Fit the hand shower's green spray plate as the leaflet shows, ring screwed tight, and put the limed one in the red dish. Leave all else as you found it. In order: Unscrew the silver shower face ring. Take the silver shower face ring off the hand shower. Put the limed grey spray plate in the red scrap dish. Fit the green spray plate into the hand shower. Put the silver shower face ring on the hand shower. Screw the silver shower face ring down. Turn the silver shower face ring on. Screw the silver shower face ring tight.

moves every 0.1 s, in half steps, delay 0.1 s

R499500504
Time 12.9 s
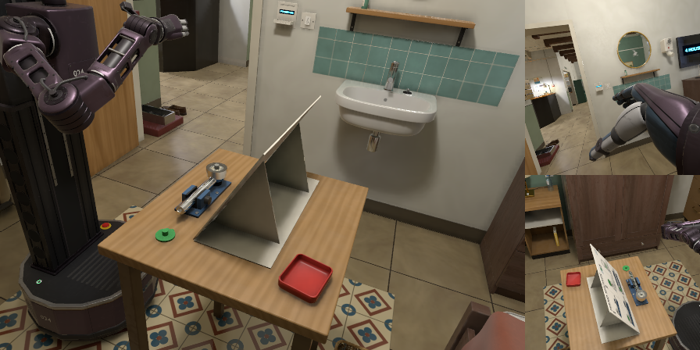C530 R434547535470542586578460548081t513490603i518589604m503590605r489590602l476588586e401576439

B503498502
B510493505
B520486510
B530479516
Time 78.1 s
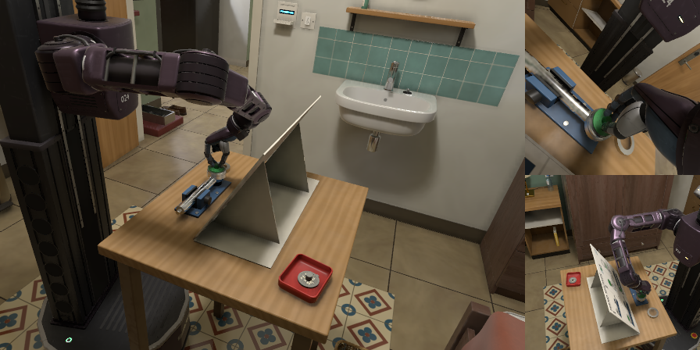C530 R479621472500600500404500529007t512527605i520547605m505546605r492535548l482535544e477547417

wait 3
Rt500504499m500498499
Rt500499500i501500500m500499500
Rt500498500i500502500m500502500
Rt500496500i500505500m500504500
Rt500496500i499505500m500505500
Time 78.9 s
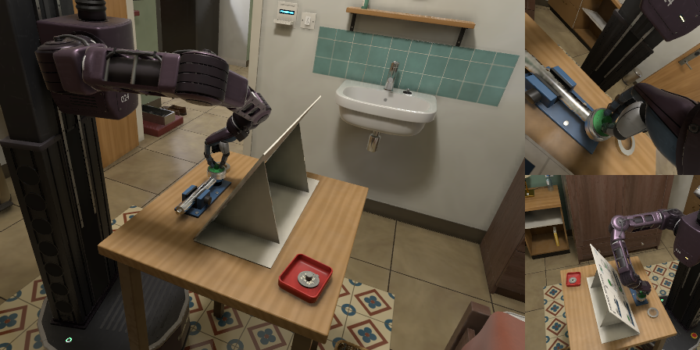C530 R479622472500600500404500529010t512525605i520548605m505547605r492535548l482535544e477547417

Ri500505500m500505500
Rt501500500m500504500r500500502l500499503
Rt500501500m500503500r500499505
R499492502t500491500i500512500m500513500l501498504
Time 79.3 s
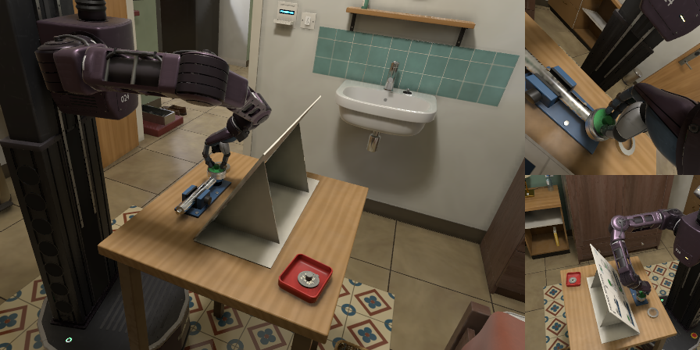C530 R479622472500600500404500529018t513522605i519554605m505553605r492535549l482534545e477548417

R499480502t500479500i500523500m501524500l501499503
R499470512500494500500t500474500i500526500m501527500r500500502
R499470527500484500500
R500478544500472500500r500500502l500500501
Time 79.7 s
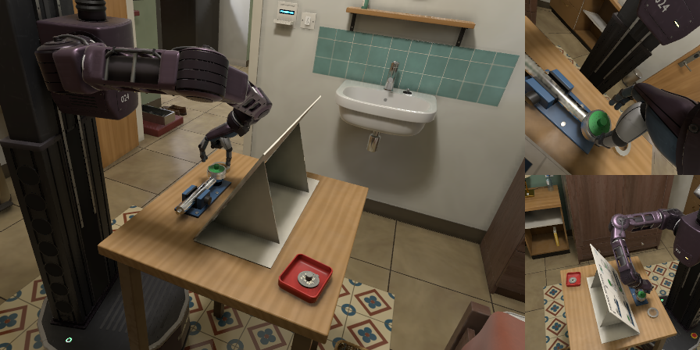C530 R479618473500600500403500526064t512501605i520578606m505578605r492534553l482533549e477546417

R502490552500464500500l500500501e517494573
R501498556498462499500l500500501e515492583
R501500556498462499500e510494584
R501500556501460498500e506490591
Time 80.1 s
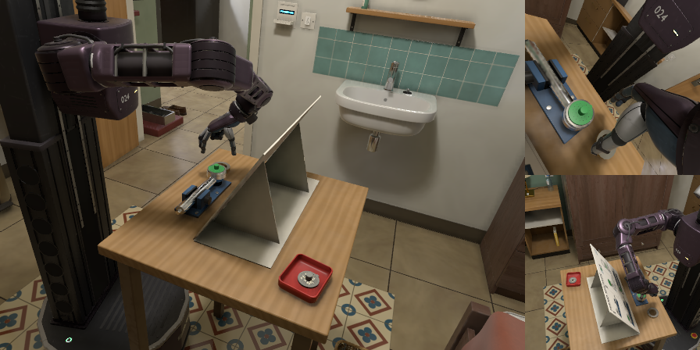C530 R480616483499600500400499502074t512495605i520582606m506583605r492534555l482533550e480544430

R502504552501460498500e498478597
R501510548501460498500e491474599
R500520544500460500500e484480602
R499534533500462500500e484498587
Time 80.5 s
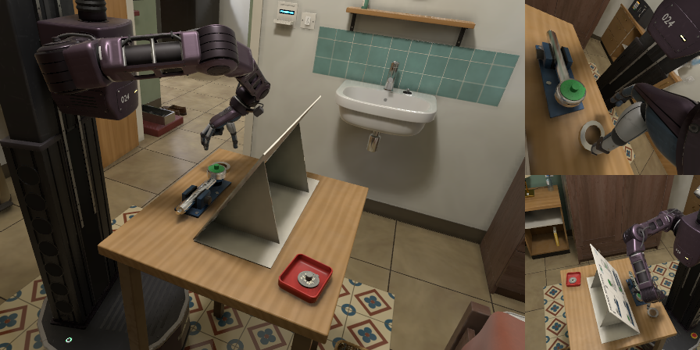C530 R480617494500600500404500474074t512495605i520582606m506583605r492534555l482533550e479541449

R501550519500466500500e488520565
R500552508501472498500e495532540
R499538502501480498500
R498522499501488498500
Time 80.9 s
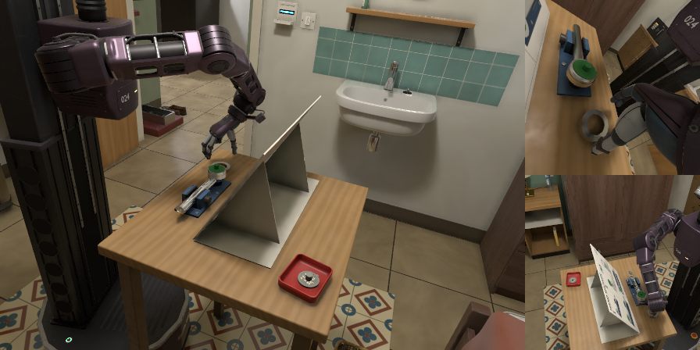C530 R481627497500600500412500453074t512495605i520582606m506583605r492534555l482533550e477544463

R498510499
R498504499500498500500
hold
hold
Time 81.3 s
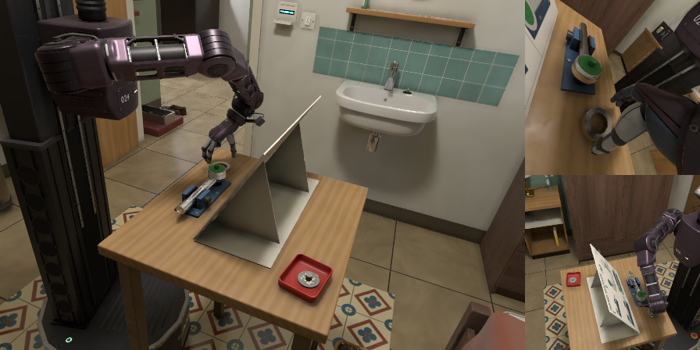C530 R481629497500600500414500449074t512495605i520582606m506583605r492534555l482533550e477546464

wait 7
R498506499t500503500i500499500m500498500
R498514499t500508501i500496500m500495500r500500499l500500499
R501526498t500502500i500499500m500498500r500499500l501500500e503526497
R501532498t500508501i500496500m500495500r500500499l500500499e504534493
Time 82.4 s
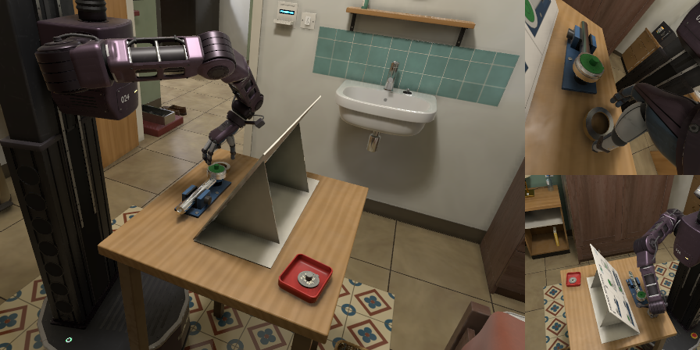C530 R481631497500600500414500449067t513500605i520579606m506580605r492534555l482533549e477547464

R500530500t500501500i500499500m500498500r500500501l500500501
R498520501t500508500i500495500m500495500r500500499l500500499
R498510501t500496499i500502500m500502500r500500501l500500501
hold
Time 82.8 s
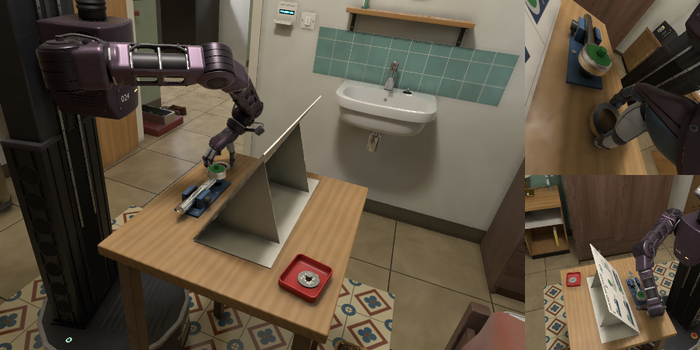C530 R481636497500600500414500449059t513505605i519576606m506576605r492534555l482533549e477553464

hold
Rt500503499i500497499m500495500
Rt500504500i500491500m500495500
Rt500505500i500496500m500495500
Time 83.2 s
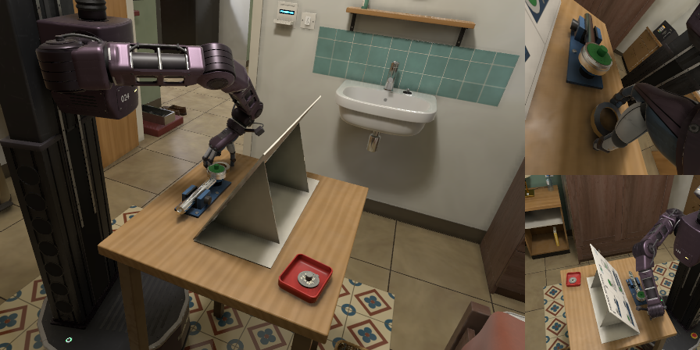C530 R481636497500600500414500449062t513502604i519577605m506576605r492534555l482533550e477553464

Rm500499500
Rt500507500i500498500m500497500l500500499
Rt501513500i500494500m500494500r500500498l500500498
Rt501519499i500491500m500491499l501500498
Rr500500497l501500498
Rt501519498i499490500m500490499l501500498
Rr500500498
Rr500500498l500500498
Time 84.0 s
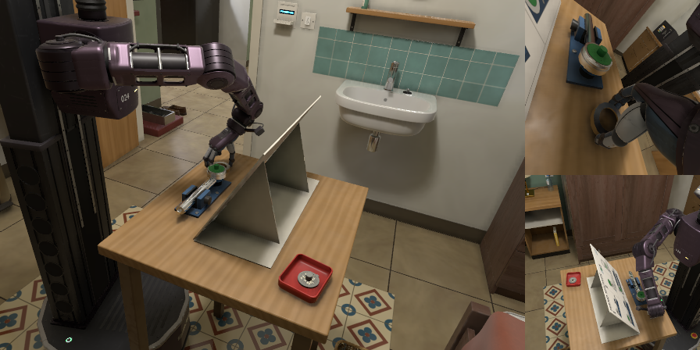C530 R481636497500600500414500449053t513507605i520572606m506573605r492534552l483533547e477553464

Rr500500498l500500498
hold
Rr500500498l500500498
R498494499500498500500
R498480499500496500500
R498458501500490500500t500518498i499491499r499501498l500501499e493454509
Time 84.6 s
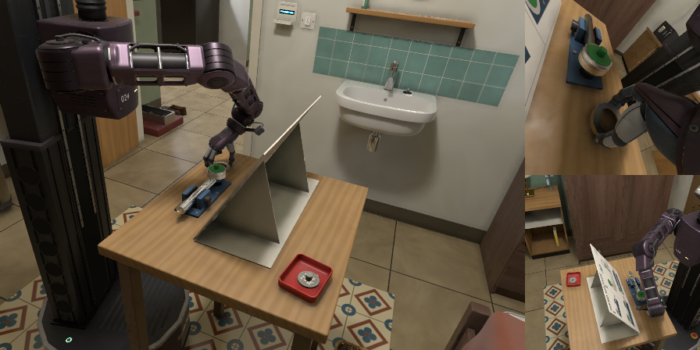C530 R481634496500600500414500448049t513510605i520571606m506571605r492534549l482533544e478551464

R498436501500484500500t501518497i499490499m499490498e485428523
R500422494500478500500t501513498i500492499e480412521
R498416479500472500500t501509499i500494500m500494500r500501499l500501499e477406508
R495432449500468500500t501506499i500496500m500496500e488422476
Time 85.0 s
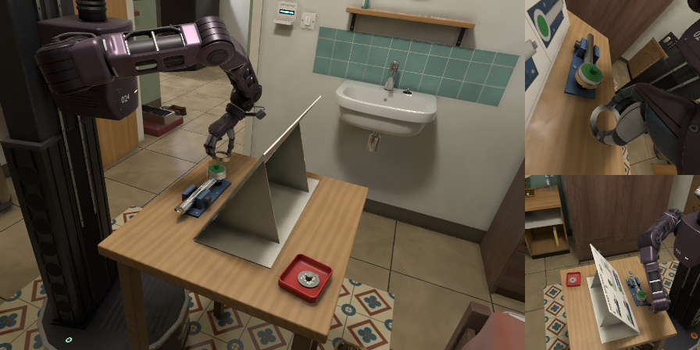C530 R481622496500600500421501439044t513512605i520569605m505569605r491535548l482534543e475540467

R495462414499468502500t500505500i500498500m500498500r500501500l500501501e504450433
R495488397499468502500t500504500r500500502l500500502e518482405
R496504401500470500500t500503500i500499500r500500503l500499503e518502405
R497514429498476499500m500499500r500499503e513512429
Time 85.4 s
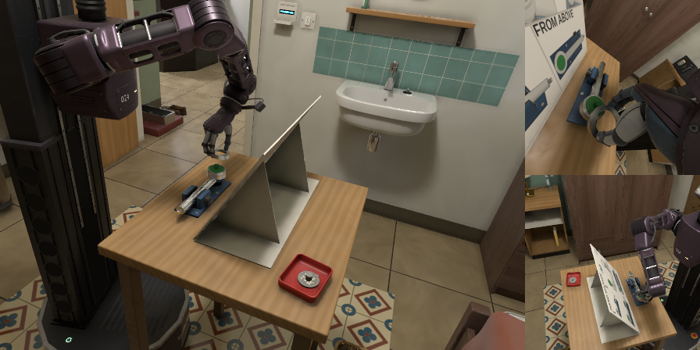C530 R480615479500600501437500422045t513511605i520568606m505569605r492535548l482535544e475528456

R496524464498482499500t500502500r500499503l501499502e511524468
R498522493498490499500l501499502e508522492
Rr500500502
R499502502t500502500l500500502
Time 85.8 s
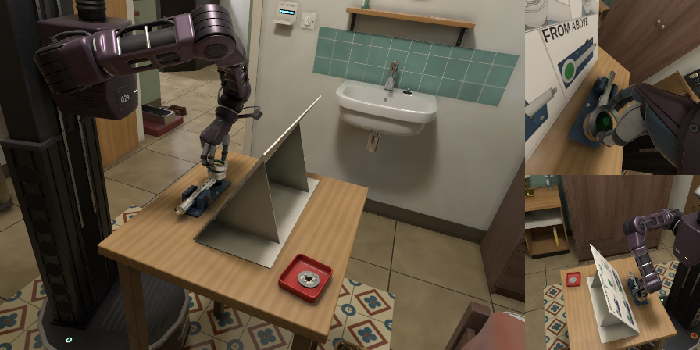C530 R480619472500600500446500416046t513510605i520568606m505569605r492534552l482533547e478532446

Rr500500502
Rt500501500
hold
R496500499506500493500e500500484
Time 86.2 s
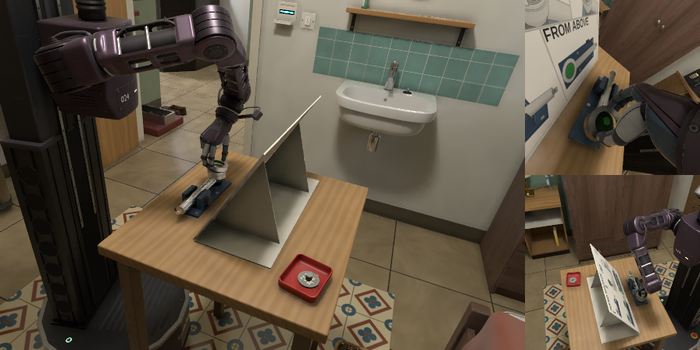C530 R480619472500600500446500416046t513510605i520568606m505569605r492534554l482533548e478532446

R493502496511500489500e501502465
R491502493514500485500e500500454
R491502493512500485500l500500501e499496460
R495502496510500488500
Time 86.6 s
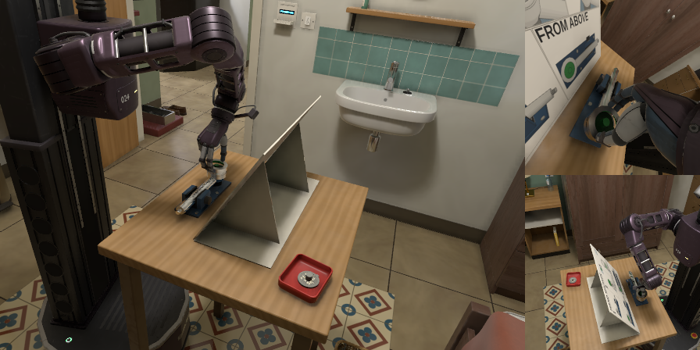C530 R479620471508599508446511416046t513510605i520568606m505568605r492534554l482533548e478532441

R496502499506500493500
R498506501t500498500i500503500m500503500r500500501
R498508501501500498500
hold
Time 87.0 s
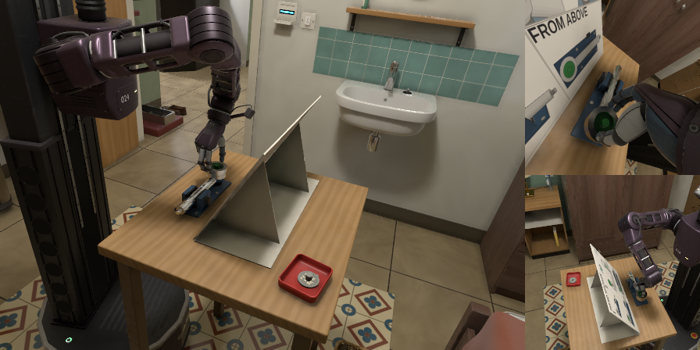C530 R479621471512599511447516417046t513510605i520569606m505569605r492534554l482533549e478532438

hold
hold
R501496504494496507500t500491500i500509500m500508500
R504494509488494513500t500489500i500510500m500510500
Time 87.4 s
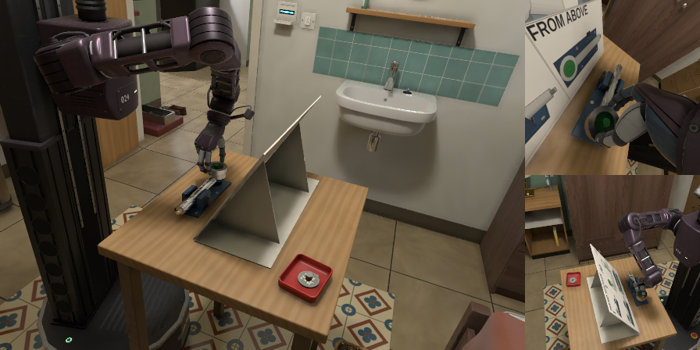C530 R479621471512599511447516417050t513509605i520571606m505571605r492534555l482533549e478532438

R507494512485492519500
R506496510483492516500t500497500i500502500m500503500e498498551
R502500507489492509500e496490545
R501502504495490503500t500501500
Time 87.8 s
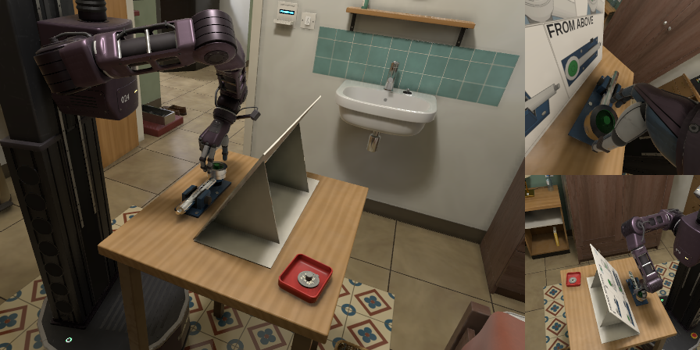C530 R480620472501600501451501413069t513499605i520580606m505580605r492534555l482533549e478534444

R500504500499482502500
R498504499500472500500
R498506499500466500500
R498506501500464500500
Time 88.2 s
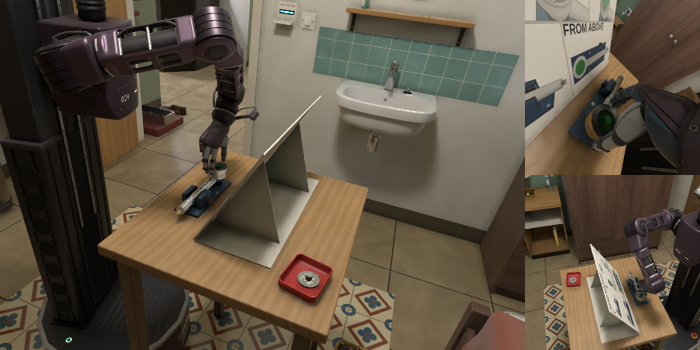C530 R480621472500600500464500407068t513499605i520579606m505580605r492534555l482533549e478533448

R499506502500466500500e501506504
R499506502500468500500
R498504501500478500500
R498502501501486498500
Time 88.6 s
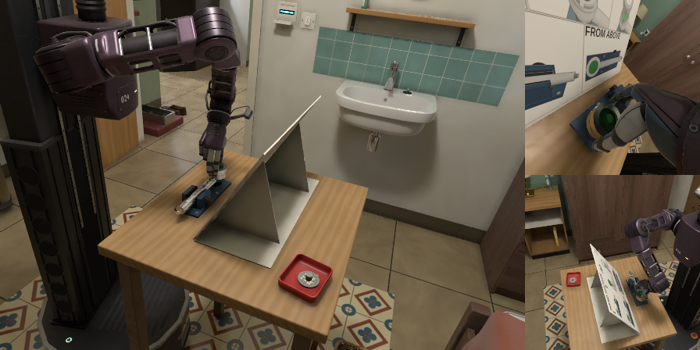C530 R480623472499600500487500401068t512499605i520579606m505580605r492534555l482533549e478533449

hold
hold
R500500500500500500500
hold
hold
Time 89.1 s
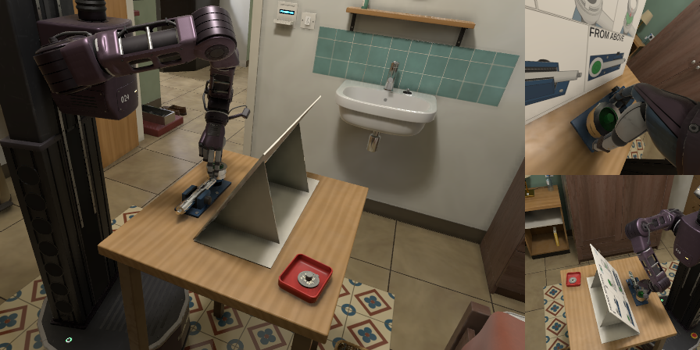C530 R480623472500600500491500400068t512499605i520579606m505580605r492534555l482533549e477533450

hold
Rt500509500i500491500m500495500l500499501
hold
Rt500504500i500498500m500495500
Rt500496500m500495500
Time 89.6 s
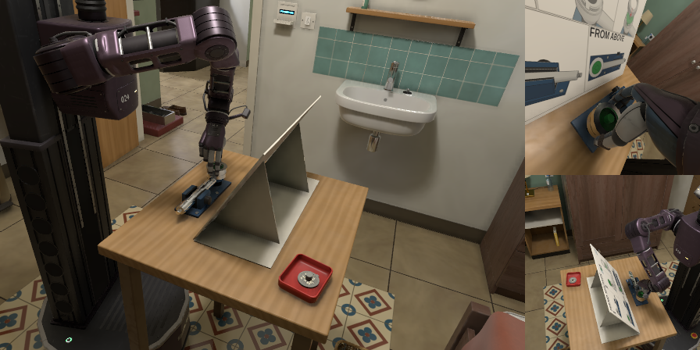C530 R480623472500600500491500400057t512505605i520573606m505575605r492534555l482532550e478533450

Rt500499500i500501500m500500499
Rt500507500i499496500m500498500l501501499
Rt501515499i499493499m500495499r500500498l501500498
Rt501518498i499491499m500492499l501500498
Rr500500498l501500498
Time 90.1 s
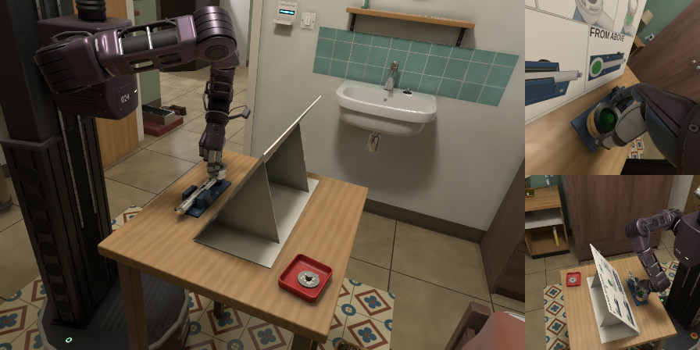C530 R480623472500600500491500400054t512506605i520573605m505573605r492534554l482533549e478533450

Rt501519498i500489500m500490499r500500498l501500498
R498500499500502500500r500500498
R498500501500508500500r500500498l500500498
R499498502500522500500t502519498i499490499r500500498l500500498
R499500502500540500500
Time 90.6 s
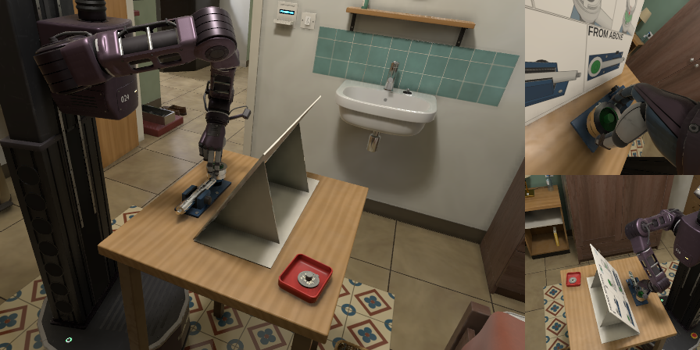C530 R480623472500600500487500401053t512507605i521572606m505572605r492534551l483533546e478533450

R499500502500564500500r500500498l500500498e504510487
R499500502500588500500
R499500502500604500500
R498500501500608500500r500501498l500501499e508528442
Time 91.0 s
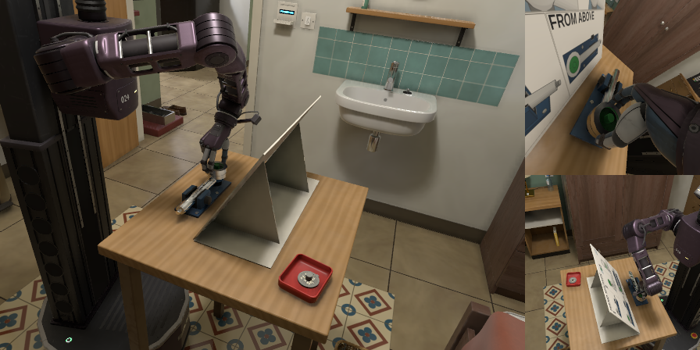C530 R480623472500600500441500419053t512507605i520572605m505572605r492534549l482533544e479536447

R498500499500612500500
R498498499500612500500e499522421
R498498501500610500500
R498500501500610500500e486520407
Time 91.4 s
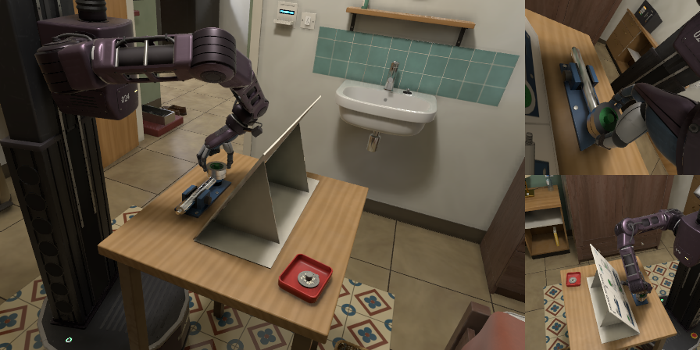C530 R480623472500600500401500484053t512506605i520572605m505572605r492535547l482534543e479540434

R498500501500610500500r499501499l500501500
R498498499500610500500
R498498501500610500500
R498500501500610500500t503518499i499491500m500492499r500501500
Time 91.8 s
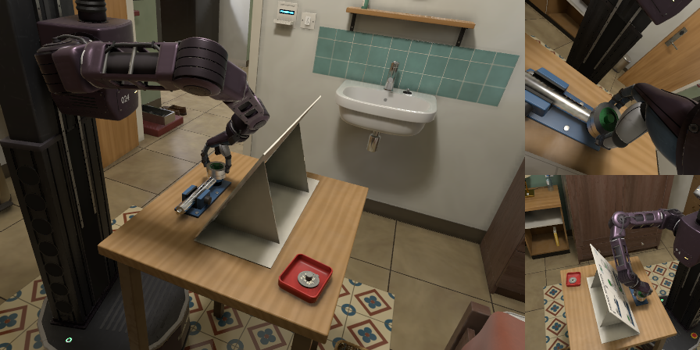C530 R480623472500600499418500557053t512506605i520572605m505572605r491536547l482535543e476542416

R498498501500592500500t502509500i499496500m500496500
R498498501501562498500t500501500i499500500m499500500r500499500
Rt500498500i500502500m500502500r500499500
R498500501500494500500t500496500i500504500m500504500
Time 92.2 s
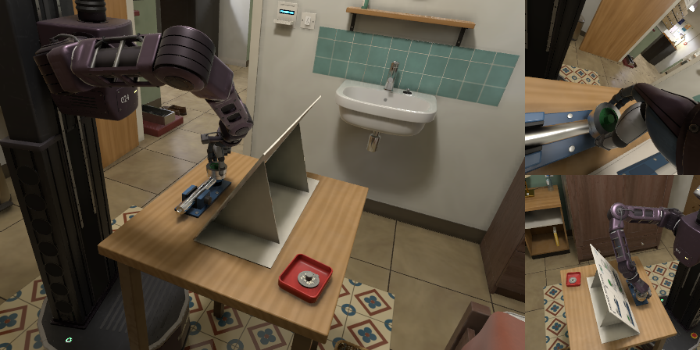C530 R480623472500600500461500592055t512505605i520573605m505573605r491535547l482535543e471537407

R498500501500458500500t501492500i500509500m500509500r500500501l500499502
R498500501500418500500i500507500m500507500r500500503l500499503
R499500502500392500500t501497500r500499503l500499502
R499500504500382500500r500499505l501499504
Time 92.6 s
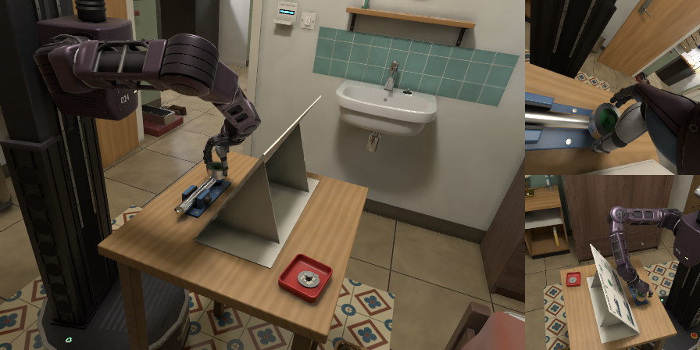C530 R480623472500600500430500571071t512497605i520581605m505580605r491535549l482534545e473540409

R499500504500380500500t500501500
R499498502498380499500r500500504l501500503
R498500501498380499500r500500502e519498588
R497500503499378498500r500500502l500500501e511476594
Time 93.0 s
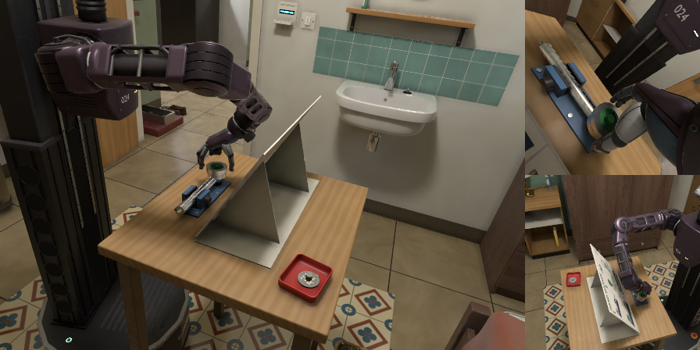C530 R480623472500600500400500497070t513498605i520581605m505581605r492534554l482533549e478545424

R499500504499378498500e503458602
R499498502498380499500e495452594
R498498499498380499500
R498498499498382499500
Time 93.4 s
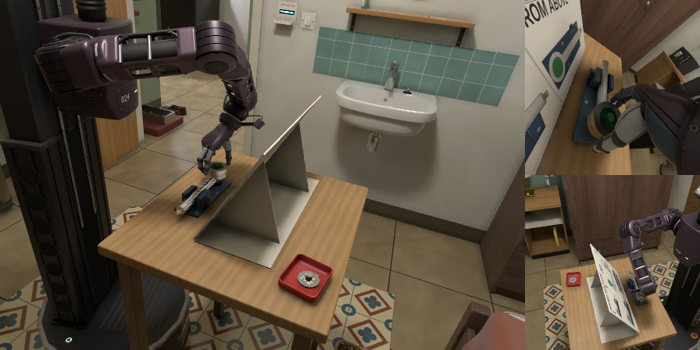C530 R480623472500600500436500424070t513498605i520581605m505581605r492534555l482533550e479538442

R498500499500382500500
R500498500500382500500e493482519
R498498501500382500500e496486499
R498498501500382500500e498492485
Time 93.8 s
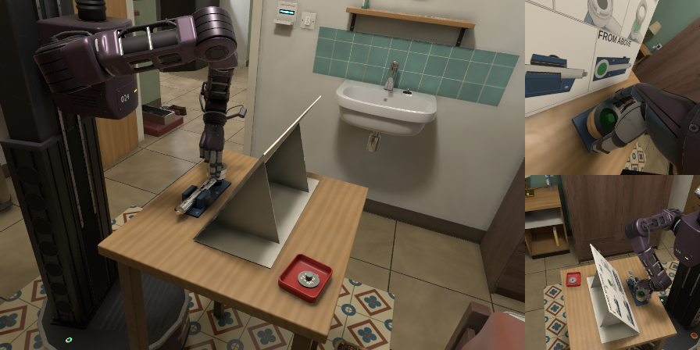C530 R480623472500600500513500401070t513498605i520581605m505581605r492534555l482533550e478533449

R499500502500384500500t500503500i500499500m500499500e500496469
R499500502501384498500t500509501i500496501m500496500r500500499l500500499e503504451
R499500502502382499500t500504500i500495500m500495500r500500501l500500501e500500438
R498500501502382499500i500499500m500499500r500499500
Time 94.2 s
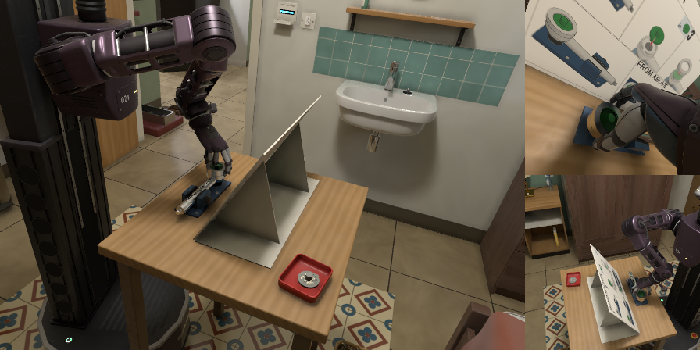C530 R480623472500600500582500443063t513503605i520579606m505579605r492534555l482533549e478532444

R498500501500400500500t500505500i500497500m500497500r500500499l500500499
R498498501500432500500t500503500i500497500m500495500r500500499l501500500e493498442
R499500502500468500500t500503500r500501500
R500500500502496501500t500499500i500497500m501500500r500500501l500500501
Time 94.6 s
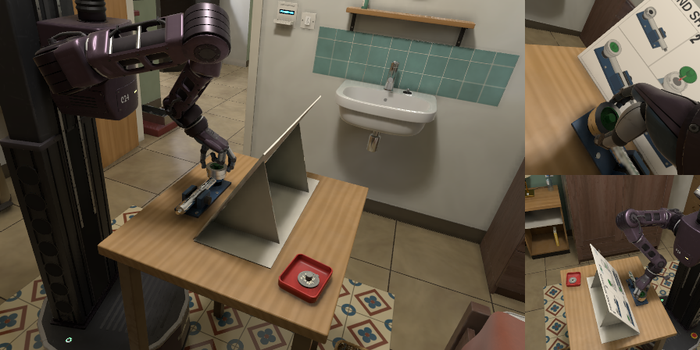C530 R479623472500600500600500500056t513506605i520575606m505575605r492534555l482533549e477530432

R499500502500520500500t500504500i499500500m500498500
R499500502500542500500t500511499i500497500m500495499r500500498l500500498
R499500502500568500500t501519498i499493500m500491499e510520540
R502500501500594500500t501517498e506504568
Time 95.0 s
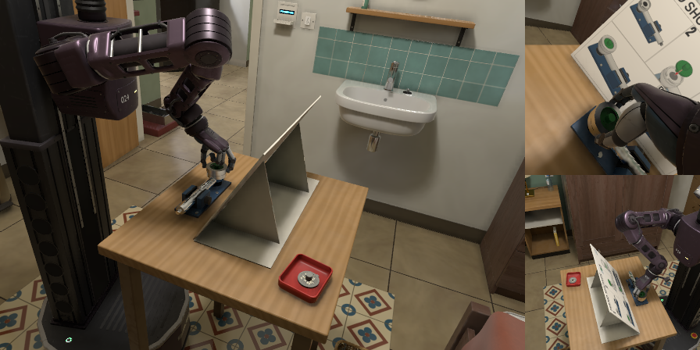C530 R479623472499600500598501482054t513507605i520574606m505574605r492534554l482533549e477532432

R502500501498608499500t501518498i499491500m500489499r500500498l501500498e501492581
R499500502498614499500t501519498r500500498e497490572
R500500500498614499500r500500498l501500498e496498551
R500500500500614500500r500500498l500500498e497504532
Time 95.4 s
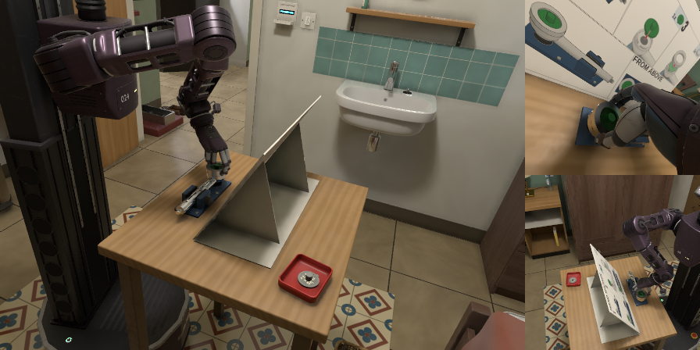C530 R480623472500600500560500420053t513508605i520573606m506573605r492534552l483533547e478532445

R498500499500614500500e500506515
R498500499500614500500r500500498l500500498e503512503
R498500499500614500500
R498500499500614500500r500501498l500501498e507520473
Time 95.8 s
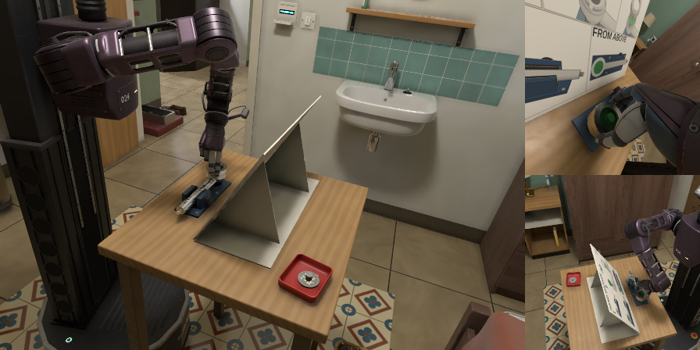C530 R480623472500600500484500401053t513507605i520573606m506573605r492534550l482533545e478534449

R498500501500612500500
R498500501500612500500e508530442
R498500501500614500500
R498500499501616502500r500501499l500501500
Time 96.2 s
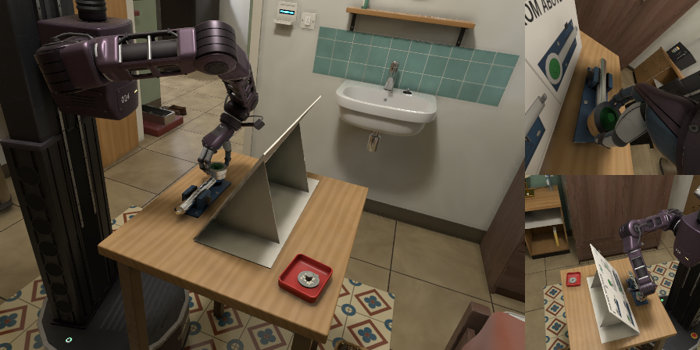C530 R480623472501600500418501443053t513507605i520573606m506573605r492535548l482534543e479538442

R498500501500612500500
R496500501500614500500e487524403
R496500501500612500500e478530390
R498500501502612501500
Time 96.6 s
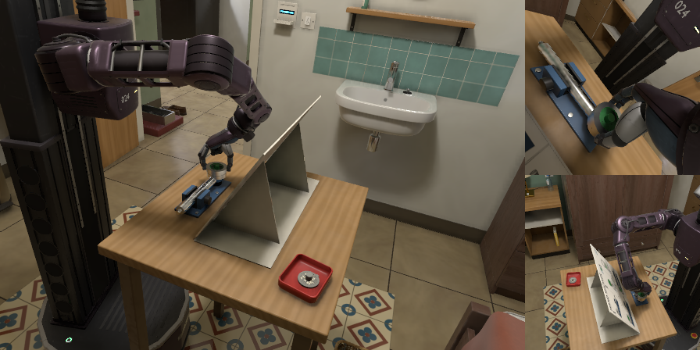C530 R480624472500600500402500519053t513507605i520572606m506572605r492535547l482535543e479542426

R498500501500614500500
R497500503500614500500
R497500503500596500500t501510500i500496500m499495500
R497498503502564501500t500501500i500501500m500500501
